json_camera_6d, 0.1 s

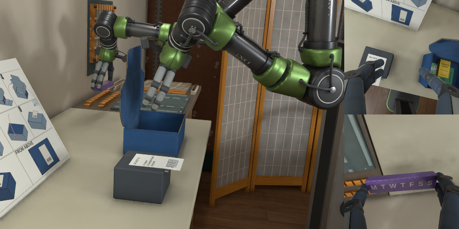R -261 -119 1581, -20 95 26, -19 22 -96, 126, tips 0 -78 143, 12 76 145, -12 76 145. L -50 -41 1010, -46 85 26, -3 -31 95, 73, tips 0 46 145, 12 -45 147, -12 -45 146. Base. Camera 1209, 6 -97 -24
{"right": {"position": [-0.261, -0.119, 1.581], "rotation": [0.961, 0.238, -0.138, -0.192, 0.222, -0.956], "gripper": 0.126, "thumb": [0.000, -0.078, 0.143], "index": [0.012, 0.076, 0.145], "middle": [-0.012, 0.076, 0.145]}, "left": {"position": [-0.050, -0.041, 1.010], "rotation": [-0.890, -0.424, -0.168, -0.033, -0.307, 0.951], "gripper": 0.073, "thumb": [0.000, 0.046, 0.145], "index": [0.012, -0.045, 0.147], "middle": [-0.012, -0.045, 0.146]}, "base": [0.000, 0.000, 0.000]}

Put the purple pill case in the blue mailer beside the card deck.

{"right": {"position": [-0.214, -0.115, 1.573], "rotation": [0.843, 0.342, -0.414, -0.486, 0.158, -0.859], "gripper": 0.123, "thumb": [0.000, -0.061, 0.149], "index": [0.012, 0.064, 0.150], "middle": [-0.012, 0.060, 0.150]}, "left": {"position": [-0.051, -0.041, 1.010], "rotation": [-0.891, -0.423, -0.167, -0.033, -0.308, 0.951], "gripper": 0.074, "thumb": [0.000, 0.046, 0.145], "index": [0.012, -0.045, 0.147], "middle": [-0.012, -0.045, 0.146]}, "base": [0.000, 0.000, 0.000]}
